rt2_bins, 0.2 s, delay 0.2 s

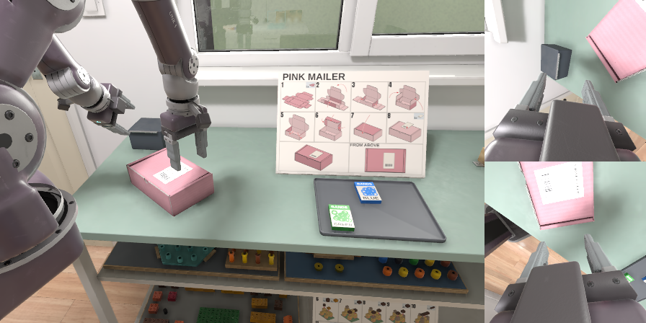R 458 -91 151, 1 5 -100, 97 -25 -1, 66. L 504 159 186, 68 21 -70, -67 -21 -71, 66. Base. Camera -24 -525 524, 73 44 -52, 49 -87 -4

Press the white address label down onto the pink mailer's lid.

0 127 125 129 128 128 128 75 128 128 128 128 128 128 74 128 128 128
